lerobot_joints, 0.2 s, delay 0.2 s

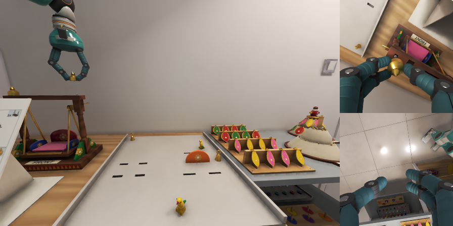R joints 5 146 -4 104 -35 71 56, 362 -407 328, 1 1 -100, -65 76 0, 29, tips 0 -24 145, 12 23 146, -12 23 147. L joints 67 135 -63 94 -60 91 148, 221 624 335, 1 0 -100, -97 24 -1, 17, tips 0 18 145, 12 -16 146, -12 -15 145. Torso joints 477. Base. Head 46 11. Camera 173 67 286, 68 70 -20, 72 -70 0
{"right_j1.pos": 4.5, "right_j2.pos": 145.8, "right_j3.pos": -3.7, "right_j4.pos": 103.8, "right_j5.pos": -35.2, "right_j6.pos": 70.6, "right_j7.pos": 55.8, "right_grip.pos": 23, "right_thumb_x.pos": 0.0, "right_thumb_y.pos": -23.7, "right_thumb_z.pos": 145.3, "right_index_x.pos": 11.5, "right_index_y.pos": 22.7, "right_index_z.pos": 146.3, "right_middle_x.pos": -11.5, "right_middle_y.pos": 22.9, "right_middle_z.pos": 146.7, "left_j1.pos": 66.6, "left_j2.pos": 134.8, "left_j3.pos": -63.4, "left_j4.pos": 93.5, "left_j5.pos": -59.5, "left_j6.pos": 91.4, "left_j7.pos": 147.7, "left_grip.pos": 13, "left_thumb_x.pos": 0.0, "left_thumb_y.pos": 18.2, "left_thumb_z.pos": 145.0, "left_index_x.pos": 11.5, "left_index_y.pos": -16.0, "left_index_z.pos": 145.9, "left_middle_x.pos": -11.5, "left_middle_y.pos": -15.1, "left_middle_z.pos": 145.4, "t1.pos": 477.3, "forward.pos": 0.0, "left.pos": 0.0, "turn_left.pos": 0.0, "pan.pos": 45.8, "tilt.pos": 11.5}

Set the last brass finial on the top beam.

{"right_j1.pos": 4.0, "right_j2.pos": 145.9, "right_j3.pos": -3.4, "right_j4.pos": 103.7, "right_j5.pos": -35.2, "right_j6.pos": 70.5, "right_j7.pos": 55.8, "right_grip.pos": 24, "right_thumb_x.pos": 0.0, "right_thumb_y.pos": -23.9, "right_thumb_z.pos": 145.6, "right_index_x.pos": 11.5, "right_index_y.pos": 23.0, "right_index_z.pos": 146.4, "right_middle_x.pos": -11.5, "right_middle_y.pos": 23.3, "right_middle_z.pos": 146.8, "left_j1.pos": 67.2, "left_j2.pos": 134.5, "left_j3.pos": -65.0, "left_j4.pos": 94.5, "left_j5.pos": -60.5, "left_j6.pos": 90.4, "left_j7.pos": 150.9, "left_grip.pos": 2, "left_thumb_x.pos": 0.0, "left_thumb_y.pos": 5.4, "left_thumb_z.pos": 140.1, "left_index_x.pos": 11.5, "left_index_y.pos": -4.5, "left_index_z.pos": 141.9, "left_middle_x.pos": -11.5, "left_middle_y.pos": -6.6, "left_middle_z.pos": 142.5, "t1.pos": 478.1, "forward.pos": 0.1, "left.pos": 0.0, "turn_left.pos": 0.0, "pan.pos": 45.6, "tilt.pos": 11.5}
